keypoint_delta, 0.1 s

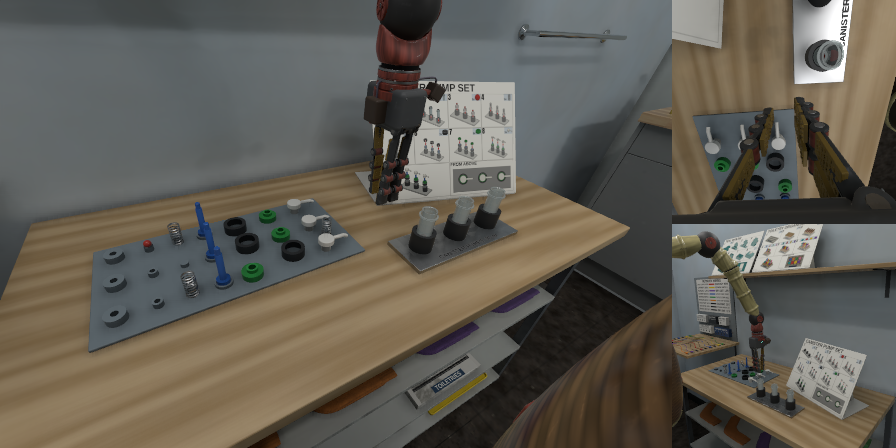R 101 267 506, 1 100 1, 49 0 -87, 28. Base. Camera 397, 3 57 82, 100 -6 0

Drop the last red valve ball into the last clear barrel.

R446502492497499500497500500 B500500500
